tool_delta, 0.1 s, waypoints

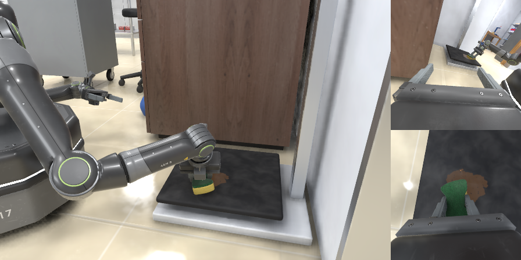R 14 495 751, 3 86 51, 100 -1 -3, 42. L -375 393 1218, 87 7 -48, -44 -31 -84, 110. Camera 600, 0 41 91, 100 0 0

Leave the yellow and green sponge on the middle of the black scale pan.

R517459509503501497498 L500500500
